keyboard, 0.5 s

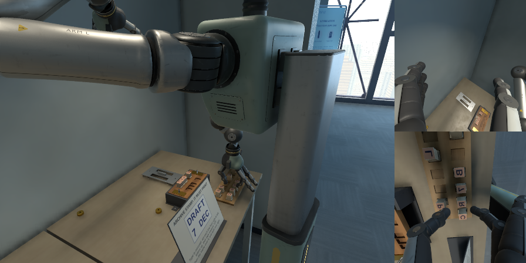R 139 571 814, 1 100 -1, 89 -1 -46, 38, tips 0 -29 145, 23 101 131, 0 27 147, -23 99 132. L -272 -35 818, -14 43 89, 99 1 15, 126, tips 0 76 145, 23 -74 147, 0 -74 147, -23 -74 147. Base. Camera 1423, -1 37 93, 100 3 0

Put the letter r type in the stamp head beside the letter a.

R> d1 f9
